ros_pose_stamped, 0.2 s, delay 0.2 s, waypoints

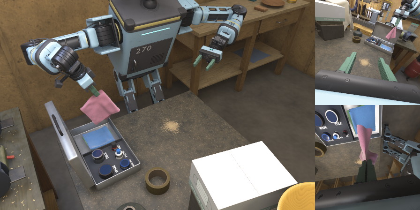R 383 -422 287, -4 40 -91, -100 -9 0, 2. L 397 123 253, 40 -89 -24, -91 -41 1, 59. Base. Camera 1237 -621 930, -66 38 -65, 50 86 0
right_pose: {position: {x: 0.3830, y: -0.4216, z: 0.2866}, orientation: {x: -0.722, y: 0.661, z: 0.153, w: 0.138}}
right_gripper: {position: 0.0021}
left_pose: {position: {x: 0.3974, y: 0.1234, z: 0.2526}, orientation: {x: 0.664, y: -0.425, z: 0.515, w: 0.337}}
left_gripper: {position: 0.0595}
base: {forward: 0.0000, left: 0.0000, turn_left: 0.000}

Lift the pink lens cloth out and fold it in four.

right_pose: {position: {x: 0.3849, y: -0.4139, z: 0.3145}, orientation: {x: -0.715, y: 0.660, z: 0.170, w: 0.158}}
left_pose: {position: {x: 0.3966, y: 0.0677, z: 0.2877}, orientation: {x: 0.653, y: -0.432, z: 0.513, w: 0.351}}
base: {forward: 0.0000, left: 0.0004, turn_left: 0.000}
